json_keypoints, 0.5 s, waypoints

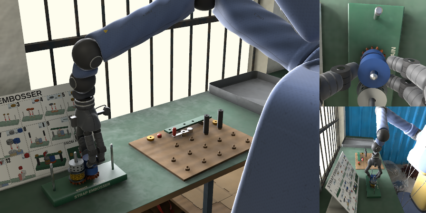R 702 198 922, 0 0 -100, -100 9 0, 37, tips 0 -30 177, 15 29 178, -15 30 178. Camera -291 751 1581, 70 -60 -40, -65 -76 0
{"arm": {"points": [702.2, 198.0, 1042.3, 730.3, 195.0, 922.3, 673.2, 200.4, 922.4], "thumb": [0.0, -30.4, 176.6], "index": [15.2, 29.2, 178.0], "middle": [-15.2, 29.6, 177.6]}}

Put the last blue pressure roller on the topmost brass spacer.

{"arm": {"points": [701.8, 175.4, 1074.9, 734.7, 171.9, 954.8, 668.0, 178.2, 955.0], "thumb": [0.0, -35.6, 177.0], "index": [15.2, 33.3, 178.2], "middle": [-15.2, 34.8, 177.8]}}
